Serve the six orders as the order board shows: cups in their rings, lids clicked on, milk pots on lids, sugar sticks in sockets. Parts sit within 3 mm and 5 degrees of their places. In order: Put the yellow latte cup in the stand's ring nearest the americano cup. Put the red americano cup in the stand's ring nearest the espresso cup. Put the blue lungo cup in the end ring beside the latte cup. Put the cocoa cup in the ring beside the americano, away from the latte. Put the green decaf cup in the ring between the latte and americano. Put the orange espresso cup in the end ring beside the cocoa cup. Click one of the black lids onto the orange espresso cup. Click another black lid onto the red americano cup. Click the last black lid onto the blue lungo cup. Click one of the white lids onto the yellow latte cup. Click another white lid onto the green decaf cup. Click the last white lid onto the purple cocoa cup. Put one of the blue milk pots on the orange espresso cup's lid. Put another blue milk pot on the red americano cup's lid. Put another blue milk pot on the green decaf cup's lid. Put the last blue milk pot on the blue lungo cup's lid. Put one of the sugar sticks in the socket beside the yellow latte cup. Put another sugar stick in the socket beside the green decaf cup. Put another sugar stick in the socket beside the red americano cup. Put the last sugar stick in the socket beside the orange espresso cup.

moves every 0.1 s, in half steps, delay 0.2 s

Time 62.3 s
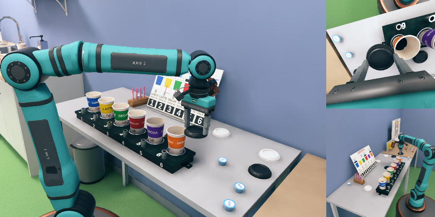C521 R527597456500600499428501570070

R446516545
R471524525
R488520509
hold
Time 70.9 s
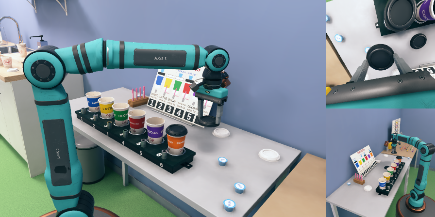C521 R541596475501600499428501570070

R366488563
R364496564
R364500564
R364504564
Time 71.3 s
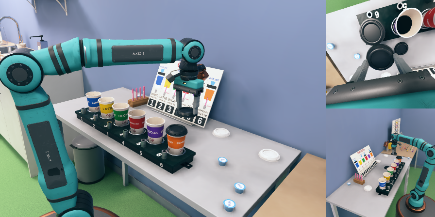C521 R520592485501600499428501570070

R364504566
R364506566
R364508566
R364508564
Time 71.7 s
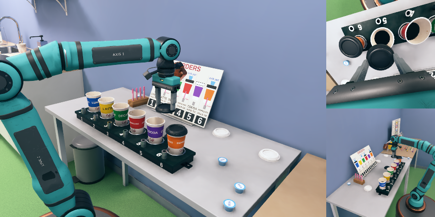C521 R499593495501600499428501570070

R372512559
R391518552
R420526537
R453532523
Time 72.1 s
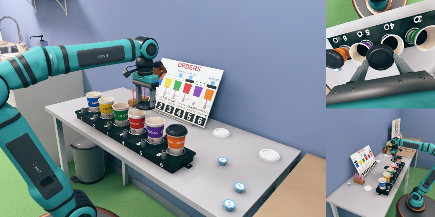C521 R479594505501600499428501570070

R478528510
R493518505
hold
R498502501
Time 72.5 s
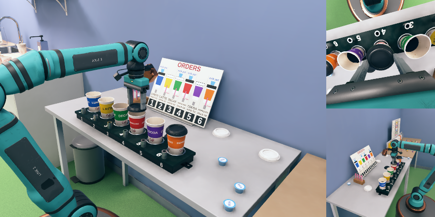C521 R471599509500600500428500570070

hold
hold
R498512501
R498524501
R498530501
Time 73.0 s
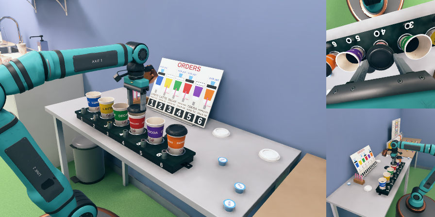C521 R471599509500600500428500570070

R500530500
R499528498
R499528498
R497526499
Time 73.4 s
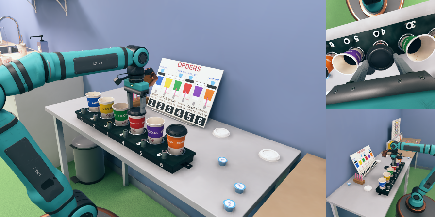C521 R471603509500600500428500570070

R498526501
R498514501
R498500501
R498496501
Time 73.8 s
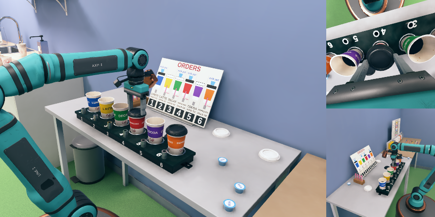C521 R471605509501600500428500570071

hold
hold
hold
R499496498500500500510
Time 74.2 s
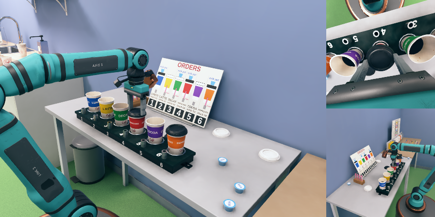C521 R471605509500600500428500570070

R499496498500500500506
hold
hold
R498496501
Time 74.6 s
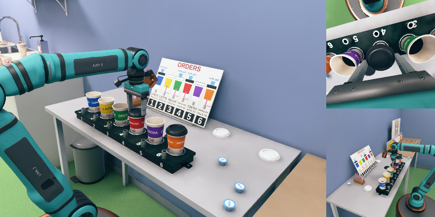C521 R471605509500600500428500570076

R498480501
R504464501500502500500
R530450502500508500500
R561450505500516500522
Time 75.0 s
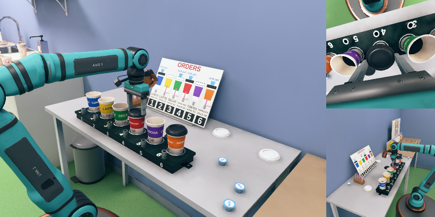C521 R471604509500600500428500570076

R595466510500524500500
R615490514500528500500
R624520513500530500500
R621544512499528498500
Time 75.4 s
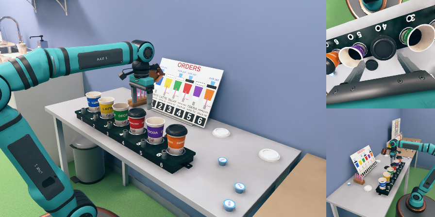C521 R479597510500600500433500574098

R605572509499526498500
R588592509499522498500
R573608508499518498500
R564614507499516498500
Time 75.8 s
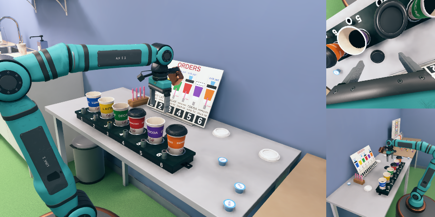C521 R498602512499600500445500584098

R553606504499512498500
R539592503501510497500
R524570502
R511550500
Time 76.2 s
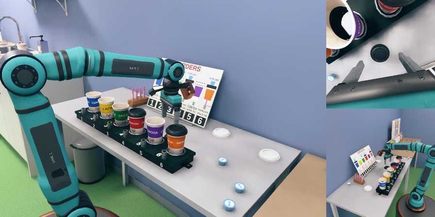C521 R509619513499600500454500589098

R504528499500502500500
hold
hold
hold
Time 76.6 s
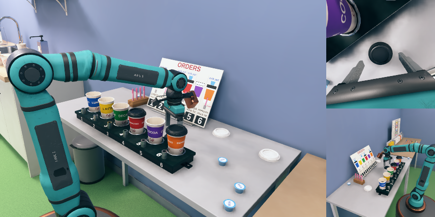C521 R512629514500600500456500590098

hold
R498512501
R500524500
R500532500
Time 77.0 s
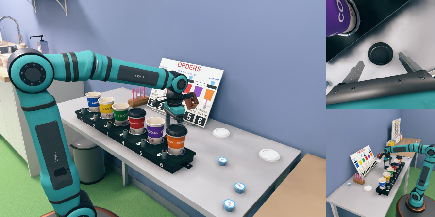C521 R512630514500600500456500590098

R499530498
R497522499
R497514499
R497508499
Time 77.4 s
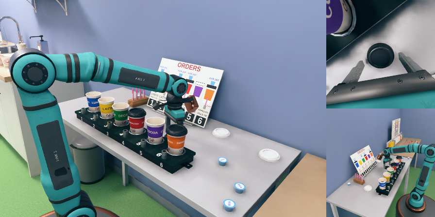C521 R512635514500600500456500590098

hold
hold
R499498498500500500466
hold
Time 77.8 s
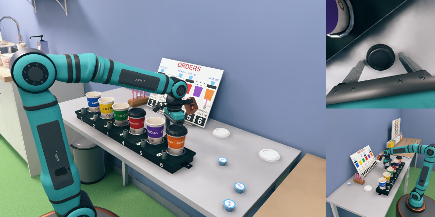C521 R512636514500600500456500590098

hold
hold
R498494501
R498476501
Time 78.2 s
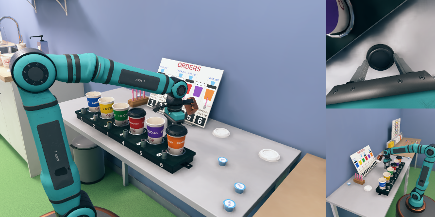C521 R512636514500600500456500590070

R494452502501500497492
R481420507501498497500
R465396515500496500500
R446384528500494500500
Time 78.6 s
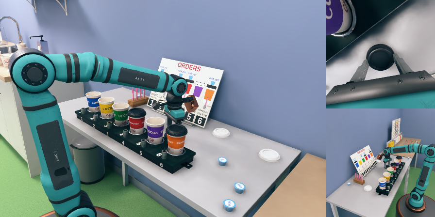C521 R512632514500600500456500590070

R432380535501494502500
R421380541500492500500
R416382543501492502500
R409394548501492502500
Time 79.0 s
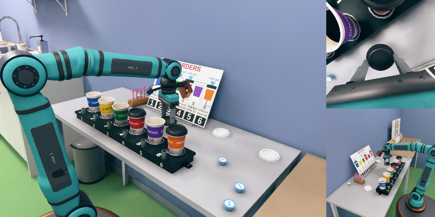C521 R504615518501600500454500589070

R399410551501492502500
R388438560501490502500
R376462564501488502500
R369482568501486502500
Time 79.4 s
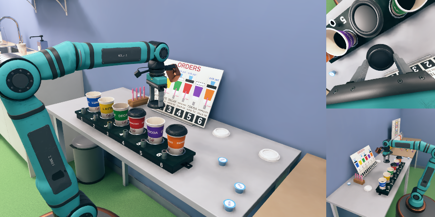C521 R490599526501600500450500587070

R366494570501486502500
R366498570501488502500
R366500570501488502500
R366500570501488502500
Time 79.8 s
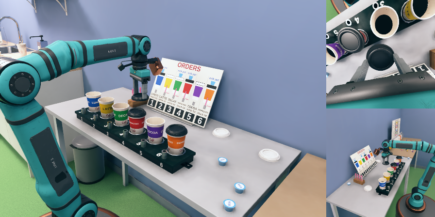C521 R470596536501600500444501583070

R366500570501488502500
R366500572501488502500
R366500572501488502500
R364502572501486502500
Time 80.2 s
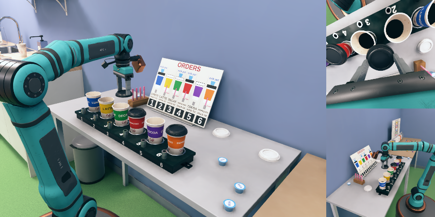C521 R450596547501600499439501579070

R364502570501486502500
R364502570501486502500
R368500569501488502500
R380504562501490502500
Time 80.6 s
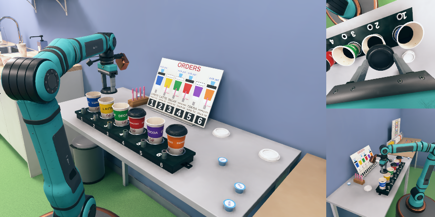C521 R429596559501600499433501574070

R400510553501492502500
R432518535
R464524517501496502500
R485520505
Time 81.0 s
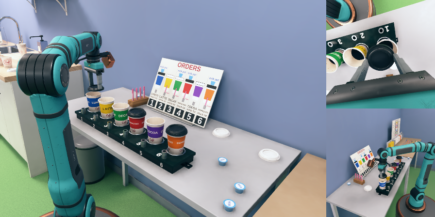C521 R412596568501600499429501570070

R496512499
hold
hold
hold
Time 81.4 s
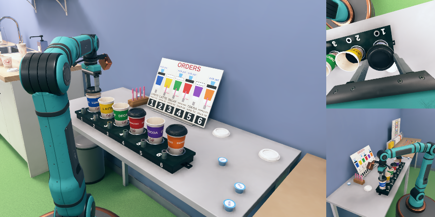C521 R409600570500600500428500569070

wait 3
R499498496
hold
hold
R499510496
R501520496
R501528496
R499528496
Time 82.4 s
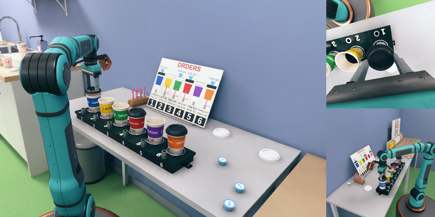C521 R409600570500600500428500569070

R499528498
R499528498
R499530498
R499524498500500500500
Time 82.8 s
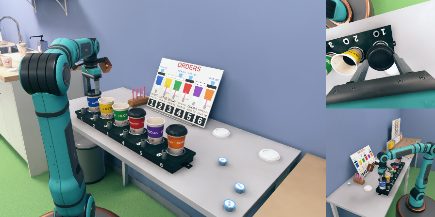C521 R409604570500600501428500569070

R499512496
R499498496
R499496496
hold
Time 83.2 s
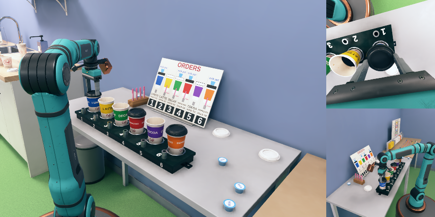C521 R409605570500600500428500570070

hold
hold
hold
hold
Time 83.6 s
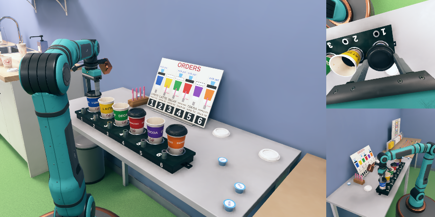C521 R409605570500600500428500569070

R499494498
hold
hold
hold
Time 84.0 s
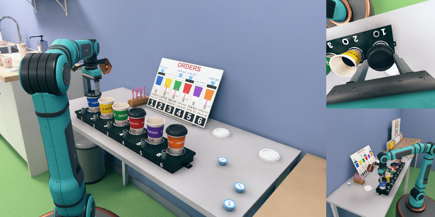C521 R409605570500600500428500569070

R499496498500500500510
R499496496500500500506
hold
hold
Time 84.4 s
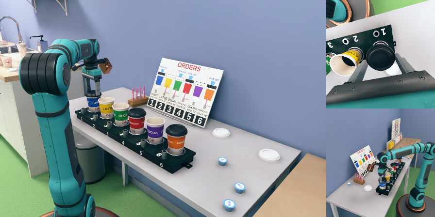C521 R409605570500600500428500569080

R499494498
R499476498
R502456506
R520446533
R539454567500500500522
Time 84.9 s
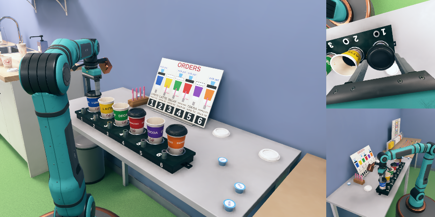C521 R409604570500600500428500569076

R557486592
R563524605
R561564599
R555594588
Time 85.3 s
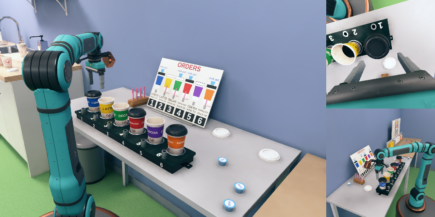C521 R413597578500600500428500569098

R550612580
R545616573
R540610564
R532594552
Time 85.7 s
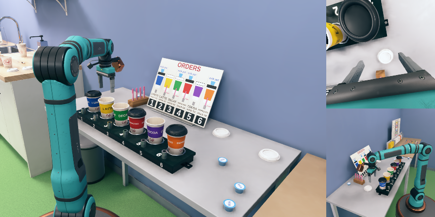C521 R423609593500600499428500569098

R520572533
R510550516
R504530505
hold
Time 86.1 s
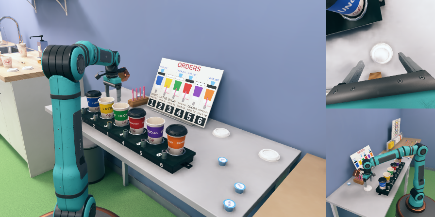C521 R428625602500600499428500569098

hold
hold
hold
R499510498
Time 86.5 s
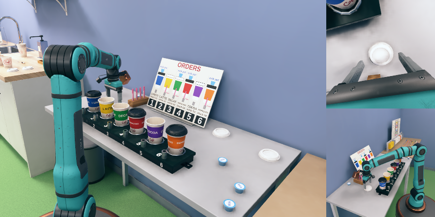C521 R429630603500600500428500569098

R499522498
R499530498
R499530498
R499524498
